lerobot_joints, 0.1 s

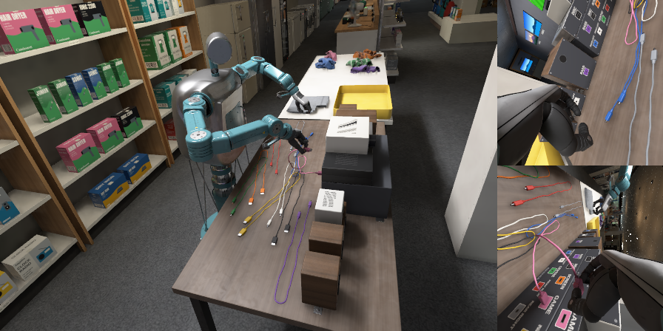R joints 87 64 -83 112 88 -38 -57, 544 -205 213, 63 0 -77, 0 100 0, 6, tips 18 32 108, 18 61 108, 6 45 62. L joints 58 90 -65 130 51 -48 22, 428 371 138, 12 25 -96, -89 46 0, 8, tips 17 -31 107, 18 -64 108, 6 -44 74. Torso joints 300. Base. Camera 742 -1276 830, -35 78 -52, 94 33 -12
{"right_j1.pos": 87.4, "right_j2.pos": 63.5, "right_j3.pos": -82.5, "right_j4.pos": 111.8, "right_j5.pos": 88.0, "right_j6.pos": -38.2, "right_j7.pos": -57.1, "right_grip.pos": 7, "right_thumb_x.pos": 18.0, "right_thumb_y.pos": 31.6, "right_thumb_z.pos": 107.8, "right_index_x.pos": 18.1, "right_index_y.pos": 60.6, "right_index_z.pos": 108.2, "right_middle_x.pos": 6.4, "right_middle_y.pos": 45.3, "right_middle_z.pos": 62.2, "left_j1.pos": 57.6, "left_j2.pos": 89.9, "left_j3.pos": -65.4, "left_j4.pos": 130.1, "left_j5.pos": 50.9, "left_j6.pos": -47.6, "left_j7.pos": 22.5, "left_grip.pos": 9, "left_thumb_x.pos": 17.2, "left_thumb_y.pos": -30.5, "left_thumb_z.pos": 106.7, "left_index_x.pos": 17.9, "left_index_y.pos": -64.0, "left_index_z.pos": 107.9, "left_middle_x.pos": 6.2, "left_middle_y.pos": -43.6, "left_middle_z.pos": 73.7, "t1.pos": 300.4, "forward.pos": 0.0, "left.pos": 0.0, "turn_left.pos": 0.0}

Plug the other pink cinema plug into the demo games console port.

{"right_j1.pos": 87.4, "right_j2.pos": 63.4, "right_j3.pos": -82.6, "right_j4.pos": 111.8, "right_j5.pos": 87.7, "right_j6.pos": -38.4, "right_j7.pos": -56.8, "right_grip.pos": 0, "right_thumb_x.pos": 19.0, "right_thumb_y.pos": 46.6, "right_thumb_z.pos": 97.8, "right_index_x.pos": 21.1, "right_index_y.pos": 44.6, "right_index_z.pos": 98.2, "right_middle_x.pos": 6.4, "right_middle_y.pos": 46.3, "right_middle_z.pos": 60.2, "left_j1.pos": 57.6, "left_j2.pos": 89.9, "left_j3.pos": -65.4, "left_j4.pos": 130.1, "left_j5.pos": 50.9, "left_j6.pos": -47.7, "left_j7.pos": 22.5, "left_grip.pos": 9, "left_thumb_x.pos": 17.0, "left_thumb_y.pos": -29.8, "left_thumb_z.pos": 106.7, "left_index_x.pos": 17.9, "left_index_y.pos": -63.7, "left_index_z.pos": 107.8, "left_middle_x.pos": 6.6, "left_middle_y.pos": -43.4, "left_middle_z.pos": 73.3, "t1.pos": 300.4, "forward.pos": -0.2, "left.pos": -0.2, "turn_left.pos": 0.0}
